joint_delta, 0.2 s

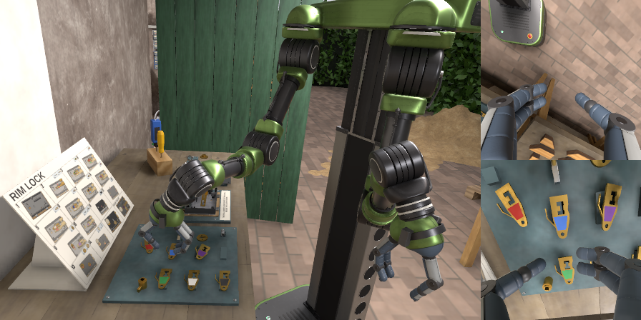R joints -29 34 64 -37 -79 -117, 658 23 55, 2 -2 -100, -84 54 -2, 40, tips 0 -29 130, 12 28 131, -12 28 131. L joints 36 1 137 -35 -110 -143, 325 469 182, 0 0 -100, -5 100 0, 43, tips 0 31 145, 12 -29 146, -12 -30 146. Torso joints 669. Base. Camera 859 735 616, -47 -80 -37, -87 48 6

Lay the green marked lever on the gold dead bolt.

R486573347496587525501t500499500i500500500m500500500 L500500501500499500500t500500500i500500500m500501500 B500500500
